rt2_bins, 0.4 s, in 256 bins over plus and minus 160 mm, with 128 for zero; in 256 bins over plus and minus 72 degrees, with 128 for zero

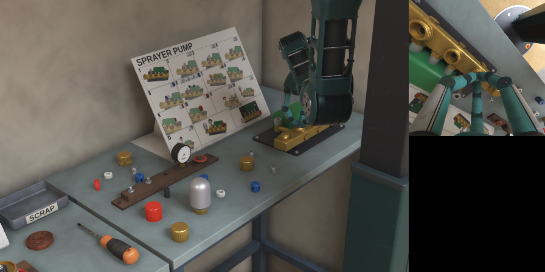R 307 -211 78, 0 0 -100, -29 96 0, 4, tips 0 -10 153, 8 5 153, -10 6 152. Base. Camera -550 897 707, 68 -59 -44, -67 -74 -3

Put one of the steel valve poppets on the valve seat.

0 128 128 127 128 128 128 236 128 124 129 132 131 129 125 130 129 128 128 128
